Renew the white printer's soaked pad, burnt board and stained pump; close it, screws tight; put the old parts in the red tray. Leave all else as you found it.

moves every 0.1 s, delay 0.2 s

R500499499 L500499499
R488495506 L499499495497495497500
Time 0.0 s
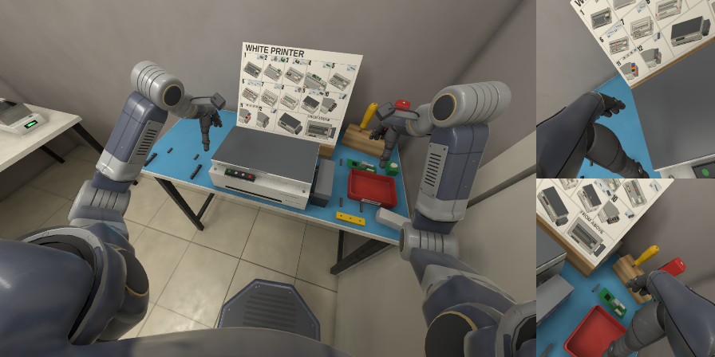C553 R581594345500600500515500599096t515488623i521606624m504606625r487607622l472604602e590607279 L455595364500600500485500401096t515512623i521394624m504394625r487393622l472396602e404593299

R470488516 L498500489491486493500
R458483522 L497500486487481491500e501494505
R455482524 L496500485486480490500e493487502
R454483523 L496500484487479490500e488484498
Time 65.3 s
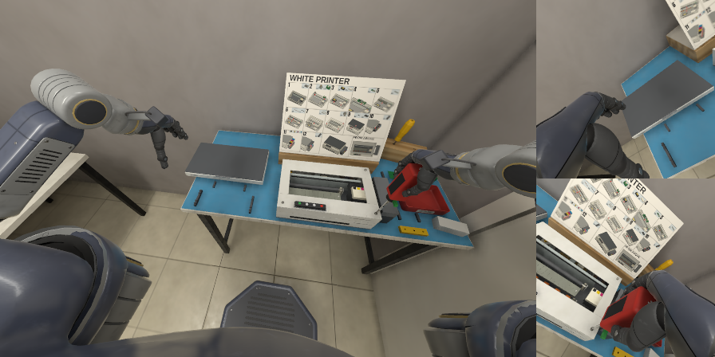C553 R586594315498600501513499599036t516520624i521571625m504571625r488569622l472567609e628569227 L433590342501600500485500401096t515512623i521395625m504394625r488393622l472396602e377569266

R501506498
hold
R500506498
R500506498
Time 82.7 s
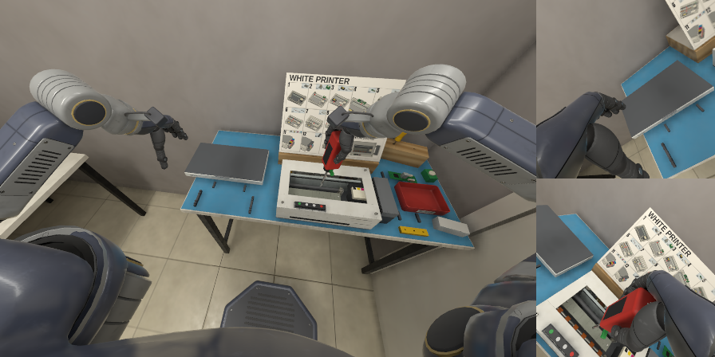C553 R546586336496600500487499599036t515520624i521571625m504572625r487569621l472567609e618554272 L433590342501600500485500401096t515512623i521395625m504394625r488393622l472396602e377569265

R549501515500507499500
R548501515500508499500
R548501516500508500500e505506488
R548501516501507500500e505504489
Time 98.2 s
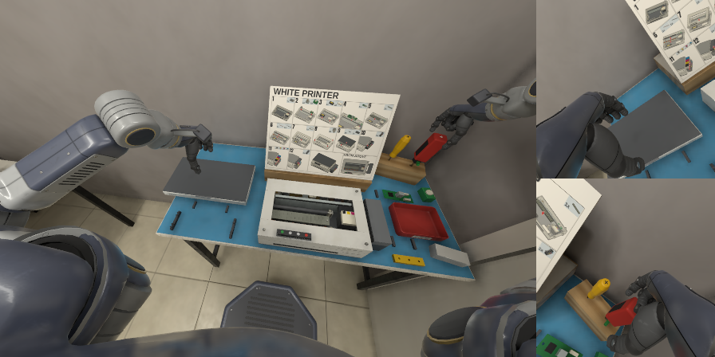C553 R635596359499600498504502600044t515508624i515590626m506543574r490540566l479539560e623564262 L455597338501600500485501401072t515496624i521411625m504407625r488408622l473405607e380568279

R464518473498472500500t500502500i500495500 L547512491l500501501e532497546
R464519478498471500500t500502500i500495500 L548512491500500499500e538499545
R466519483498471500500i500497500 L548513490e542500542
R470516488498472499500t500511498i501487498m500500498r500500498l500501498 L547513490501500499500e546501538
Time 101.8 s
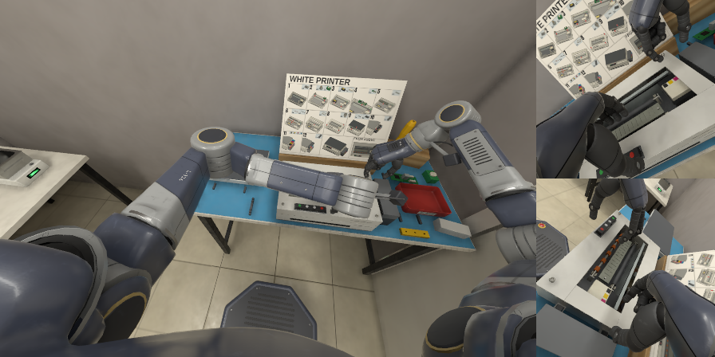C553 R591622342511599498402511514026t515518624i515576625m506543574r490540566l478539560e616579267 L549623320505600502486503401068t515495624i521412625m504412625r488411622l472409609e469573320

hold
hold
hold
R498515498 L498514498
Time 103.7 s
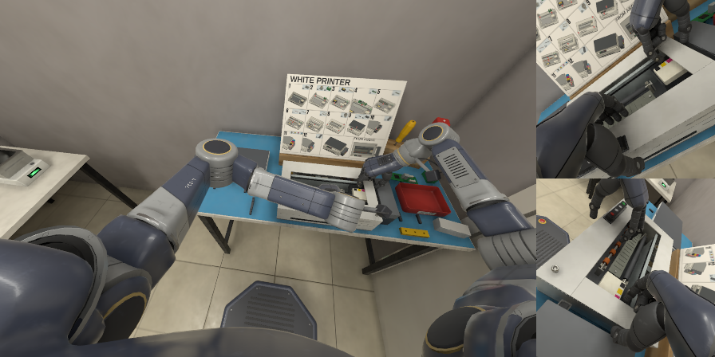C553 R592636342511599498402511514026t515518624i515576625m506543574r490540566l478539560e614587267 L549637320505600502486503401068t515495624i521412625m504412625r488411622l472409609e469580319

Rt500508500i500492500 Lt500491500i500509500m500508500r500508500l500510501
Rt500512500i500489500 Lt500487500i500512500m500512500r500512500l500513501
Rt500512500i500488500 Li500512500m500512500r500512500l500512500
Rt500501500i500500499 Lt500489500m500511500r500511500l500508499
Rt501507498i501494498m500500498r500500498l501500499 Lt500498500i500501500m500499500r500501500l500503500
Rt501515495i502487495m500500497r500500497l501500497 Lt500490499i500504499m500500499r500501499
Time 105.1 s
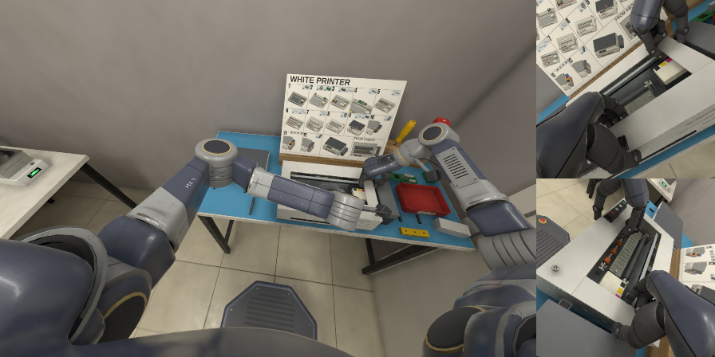C553 R592637342511599498402511514015t515524624i515566625m506543568r490540560l479539555e614587267 L549637320505600501486502401046t515485624i521423625m504424625r487421621l472426609e469580319

R498496499 L499496500
R498494499 L499494500
R498493499m500501498r499501499l500501499 L499493499
R498492499 L499492499
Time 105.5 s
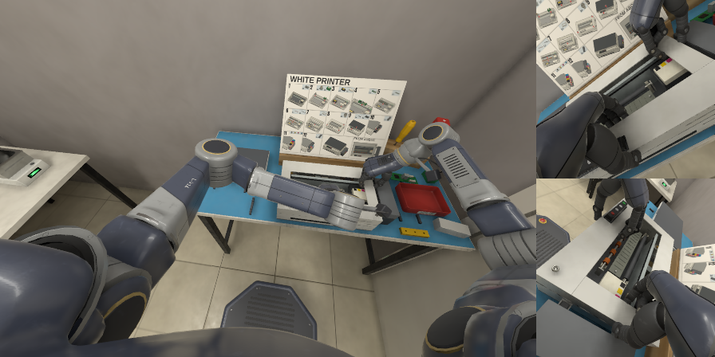C553 R592636342511599498402511514015t515525624i515566625m507544564r491541558l479540553e614587267 L549637320505600501486502401046t515485624i521423625m504424625r487421621l472426609e469580319

R499492499e502493502 L499491500
R499492499m500501500r500501499l500501499 L499491500
R499490499 L499490499
R499492498 L499492499
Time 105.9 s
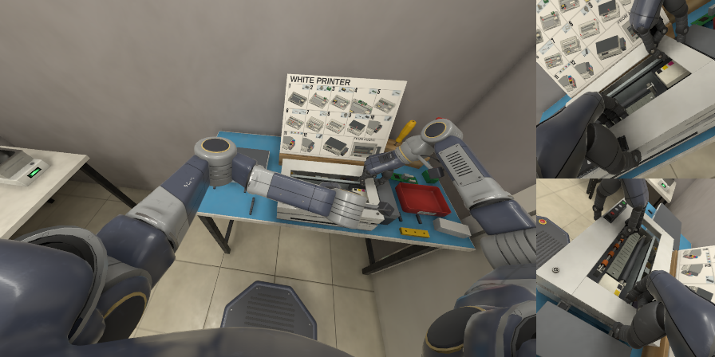C553 R592633342511599498402511514015t515525624i515566625m507544563r490541557l478541552e615585267 L549634320505600501486502401046t515485624i521423625m504424625r487421621l472426609e469579319

L499495499
R498498499
hold
hold
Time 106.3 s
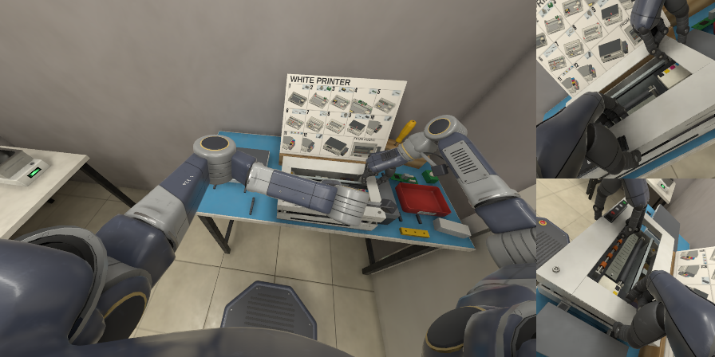C553 R592631342511599498402511514015t515525624i515566625m507545563r490542556l478542551e616583267 L549631320505600502486502401046t515485624i521423625m504424625r487421621l472426609e469578320

R499495499t501510498i501491498 L499495499
R499492498t501500500i500499500 L499491499
R499490498t500498500i500501500 L499490499
R499490499t500497500i500502500 L499490499
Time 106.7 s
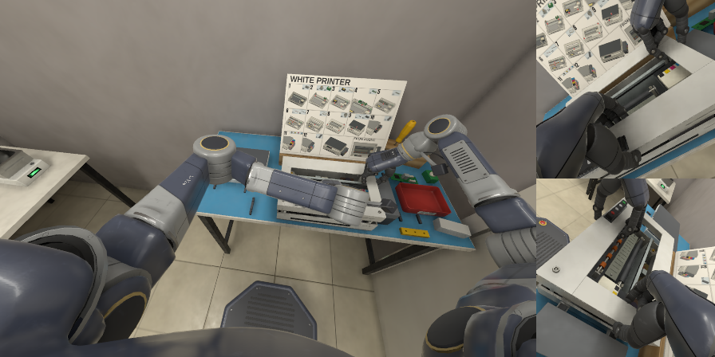C553 R592630342511599498402511514016t515525624i515567625m507545563r490542556l478542551e616583267 L549631320505600501486502401046t515485624i521423625m504424625r487421621l472426609e469577320

R499489499t500497500i500503500 L499489499e502493501
R499488499t500493500i500508500m500499503r500499502l500499501 L499488499e500491502
R499480499t500490500i500512500m500499507r500497503l501498505 L499488499
R499470499t500492500m500498507r500499506l500499503 L499488499
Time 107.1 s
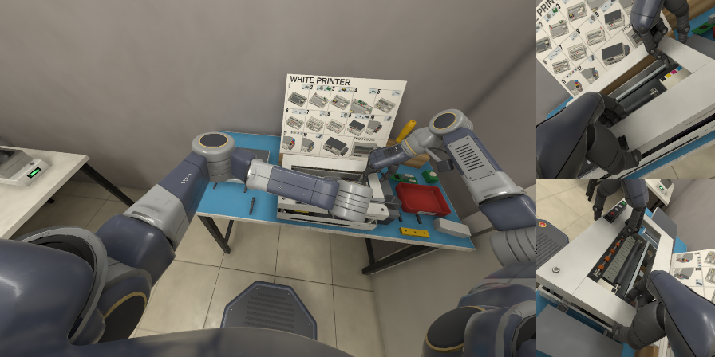C553 R592626342511599498402511514020t515522624i515569625m507545563r490542556l478542551e616582267 L549627320505600501486502401046t515485624i521423625m504424625r487421621l472426609e469575320

R498461499m500499507r500499504l501498506 L499488499502500500500
R498458499m500500505r500500504e502478506 L499488499
R499472498e502482504 L499492499
R499490498r500500502l500500502e500494503
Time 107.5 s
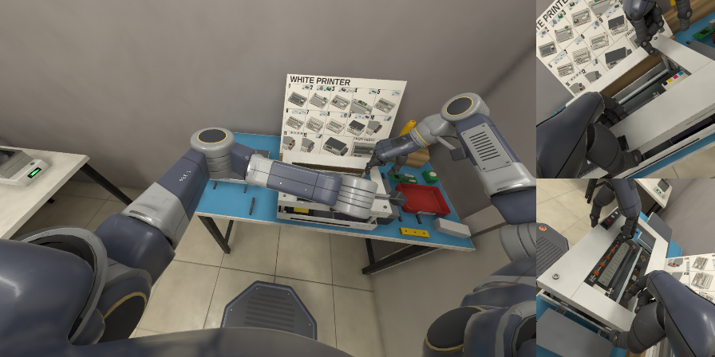C553 R592614342511599498402511514034t515513624i515581625m507543570r490540561l478540555e617577268 L549622320505600502486502401046t515485624i521423625m504424625r487421621l472426609e469573320

R499499499r500500502
Rm500500501r500500502
hold
hold
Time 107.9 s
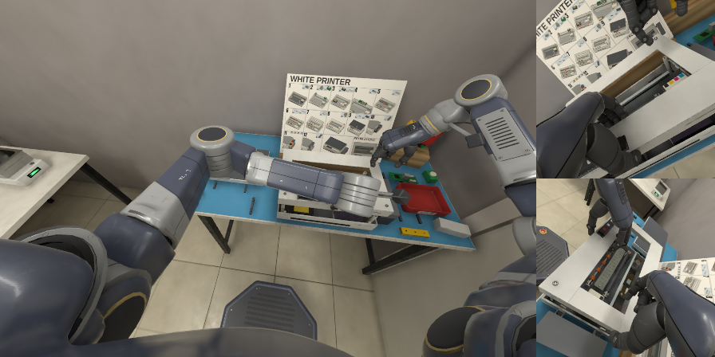C553 R592607342511599498402511514035t515512624i515581625m507544574r490540564l479539559e618572269 L549621320505600502486503401046t515485624i521423625m504424625r487421621l472426609e470572321

L498498499
R497499499
hold
hold
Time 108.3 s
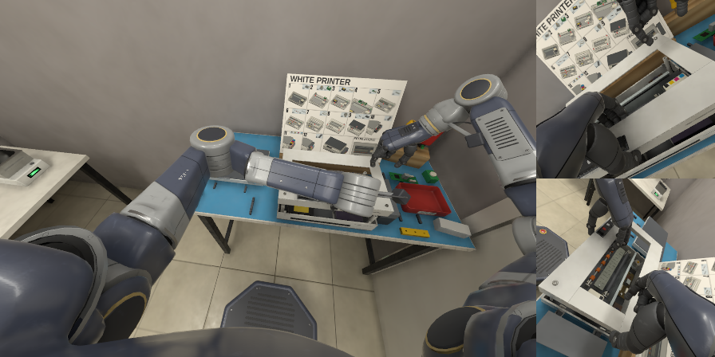C553 R592607342511599498402511514035t515512624i515581625m507544574r490540565l478539559e618572269 L549620320505600502486503401046t515485624i521423625m504424625r487421621l472426609e470572321

hold
L478491501501498499500
L457483504501495499500e464494509
L448480505501494500500e457492509
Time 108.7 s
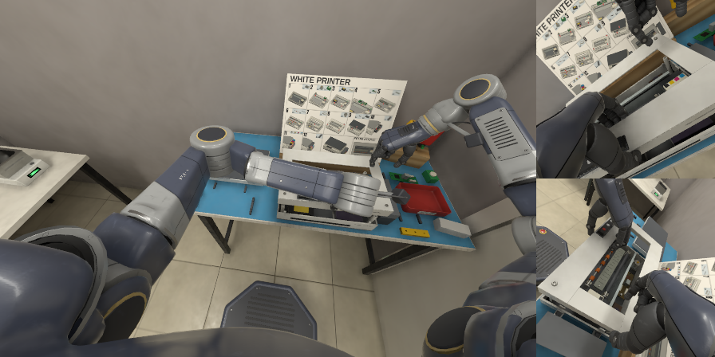C553 R591607342511599498402511514035t515512624i515581625m507544574r490540565l478539559e617572269 L548620320505600502486503401046t515485624i521423625m504424625r487421621l472426609e469572321

L448481504501494500500e457494506
L449481505501494500500e457492503
L451481508501494500500e455478501
L451481511500494500500e452469497
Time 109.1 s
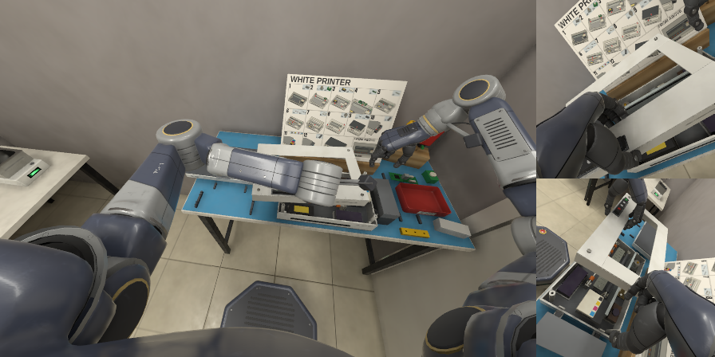C553 R591607342511599498402511514035t515512624i515581625m507544574r490540565l478539559e618572269 L527613323506600503495503400046t515484624i521423625m504424625r487421621l472426609e453570324

Re499499502 L451481514500494500500e448469492
L452482517501495500500e448480487
L453482520501495501500e452489483
L456482524501495501500e454494481
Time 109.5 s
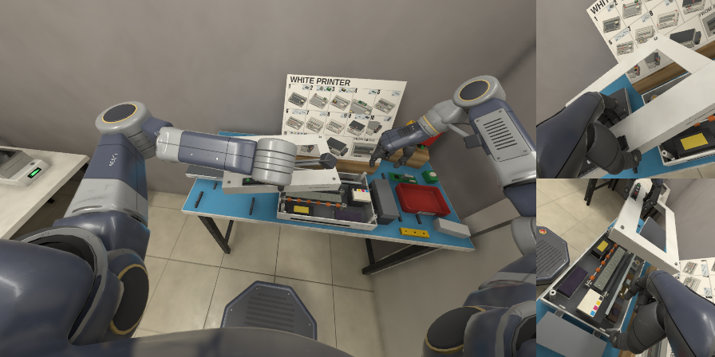C553 R591607342511599498402511514035t515512624i515581625m507544574r490540565l478539559e618572269 L506605329506600503503503400046t515484624i521423625m504424625r487421621l472426609e431560323

L458482526501495500500e457495478
L459483529501495500500e461496477
L460484531501495500500e469498478
L462483532501495500500e474497480
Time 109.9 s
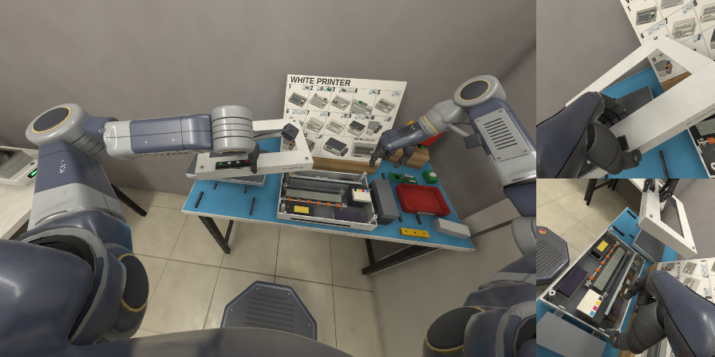C553 R592607342511599498402511514035t515512624i515581625m507544574r490540565l478539559e618572269 L487598340505600503511502401046t515484624i521423625m504424625r487421621l472426609e411556314

L463485532501495500500e478499482
L463491533502495500500e484504485
L464500532502495500500e489513489
Re499499502 L471519525501496500500e491521491
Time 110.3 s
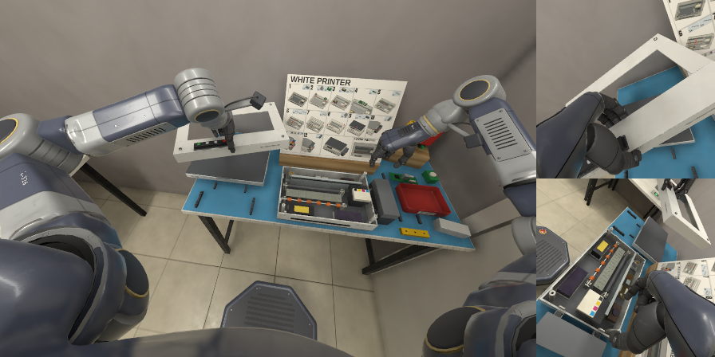C553 R592607342511599498402511514035t515512624i515581625m507544574r490540565l478539559e618572269 L470592355505600503518502402046t516484624i521423625m504424625r487421621l472426609e399555305

L480536517e492523491
R500500498 L490547507e496526493
L497550501e498527494
L501551498e502527496
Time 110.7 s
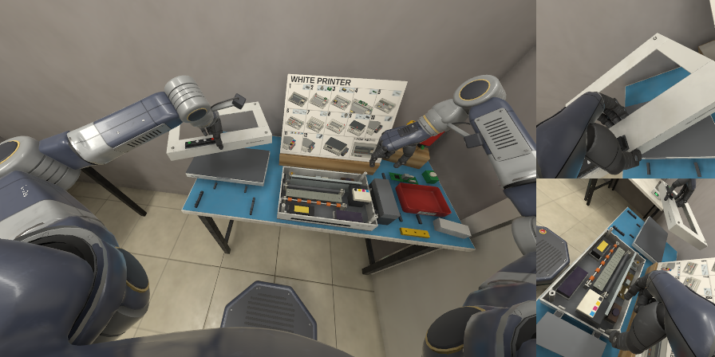C553 R592607342511599498402511514035t515512624i515581625m507544574r490540565l478539559e618572269 L459603365505600503523502403046t516484624i521423625m504424625r487421621l472426609e394563300

L501551498e503527496
L501551498e504526496
L500546498
L500527498
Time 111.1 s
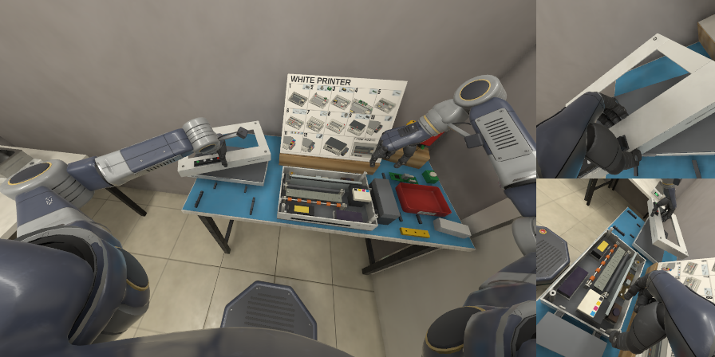C553 R592607342511599498402511514035t515512624i515581625m507544574r490540565l478539559e618572269 L459627365505600503523502403046t516484624i521423625m504424625r487421621l472426609e393575297

L500508498
hold
hold
hold
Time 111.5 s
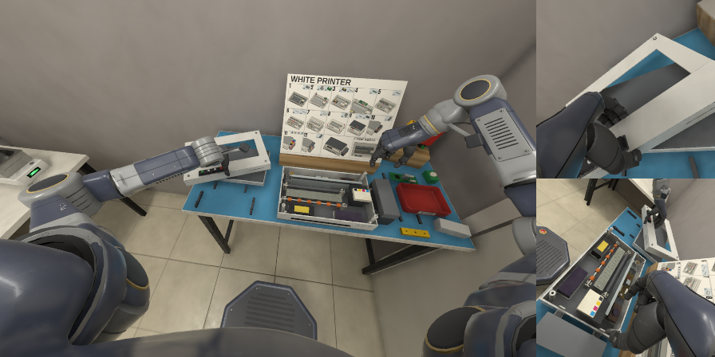C553 R592607342511599498402511514035t515512624i515581625m507544574r490540565l478539559e618572269 L459637365505600503523502403046t516484624i521422625m504424625r487421621l472426609e394582295

hold
L500497500
L501497500
hold
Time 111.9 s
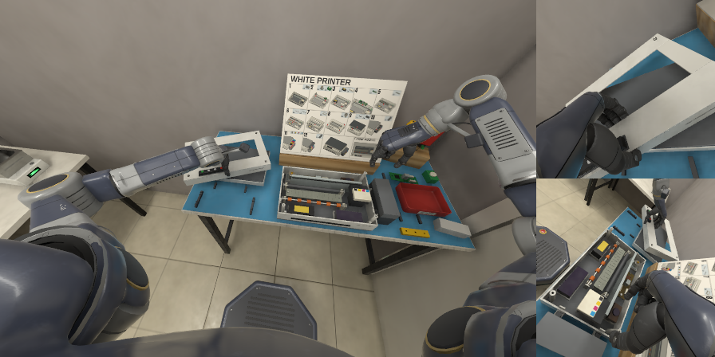C553 R592607342511599498402511514035t515512624i515581625m507544574r490540565l478539559e618572269 L459637365505600503523502403046t516484624i521422625m504424625r487421621l472426609e394582295

hold
hold
L502503497501501501500
L505508496
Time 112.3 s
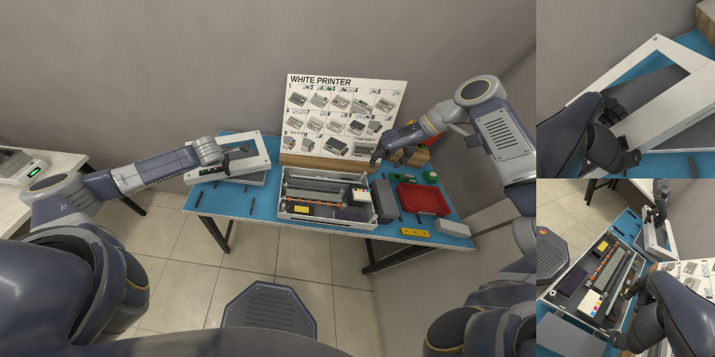C553 R592607342511599498402511514035t515512624i515581625m507544574r490540565l478539559e618572269 L459637365505600503523502403046t516484624i521422625m504424625r487421621l472426609e395582296

L504507497501501500500
L501504499
L499503499
L499502498
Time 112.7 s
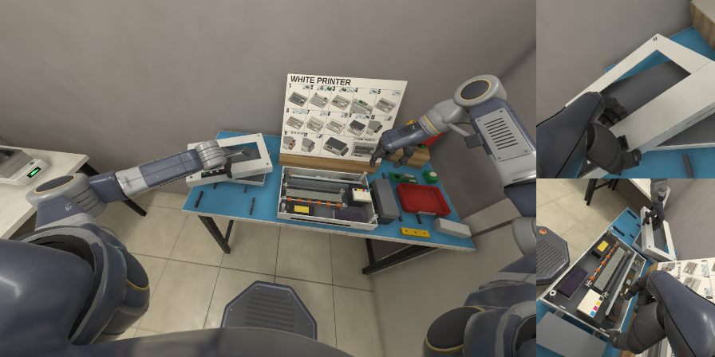C553 R592607342511599498402511514035t515512624i515581625m507544574r490540565l478539559e618572269 L461640364505600503521502402046t516484624i521422625m504424625r487421621l472426609e395584296

L499500499t499480496r501503500
L500499499
hold
hold
L500500499t500490499i500506500m500503500r500502500
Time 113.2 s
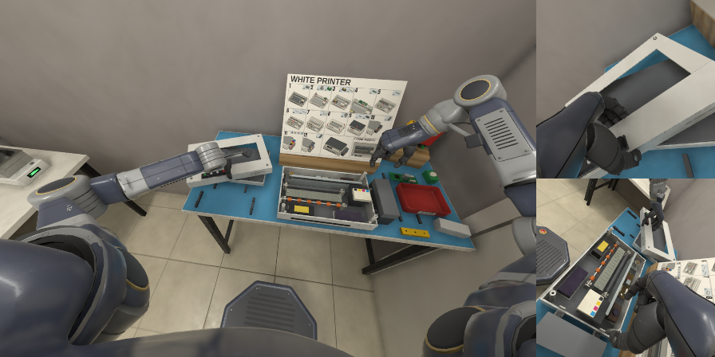C553 R592607342511599498402511514035t515512624i515581625m507544574r490540565l478539559e618572269 L461641364505600503521502402046t515484624i521422625m504424625r488421622l472426609e395585296

Lt501500500i500501500m500501500r499500500
L500500499500500500500t500502500i500498500m500498500r500498500l500498500
Lt500503500i500497500m500497500r500497500l500497500
Lt500503500i500496500m500496500r501496500l500495500
Lt500507500i500493500m500491500r500492500l499487500
Lt500508500i500493500m500491500l499483499
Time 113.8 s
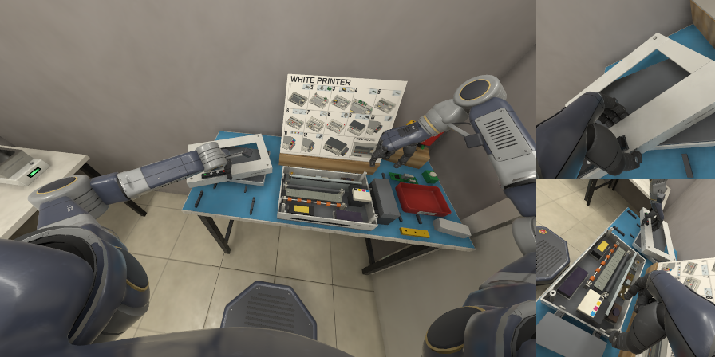C553 R592607342511599498402511514035t515512624i515581625m507544574r490540565l478539559e618572269 L461641365505600503521502402051t515487624i521420625m504422626r488419622l472425609e396585296

Lt500506500l501488499
Ll501496499
hold
hold
